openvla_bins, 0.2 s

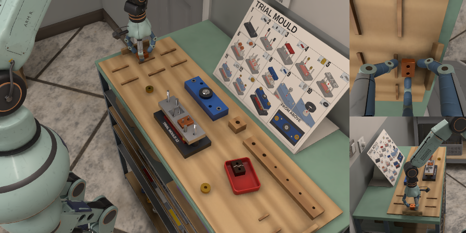R -125 -243 1299, 2 65 76, -6 -75 65, 48, tips 0 -32 146, 27 16 146, -28 16 146. Base. Camera 848, -2 -66 -75

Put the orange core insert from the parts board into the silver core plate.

127 128 129 128 129 129 91 128 128 128 128 128 128 129 127 128 128 128 128
